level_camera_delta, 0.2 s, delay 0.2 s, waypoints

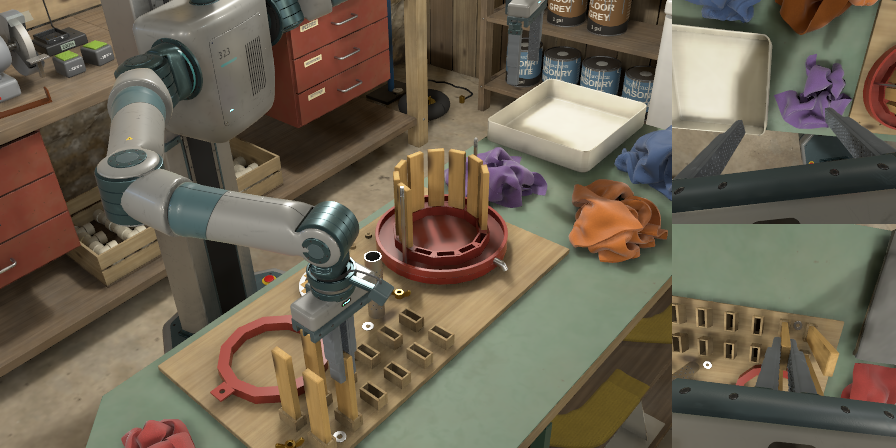R -61 832 782, 0 100 0, -71 0 -71, 11. L 368 710 1562, 0 100 0, -51 0 -86, 128. Base. Camera 967, -5 58 81, 100 9 0

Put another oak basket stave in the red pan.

R501452502500501501489 L500500500500500500500 B500500500
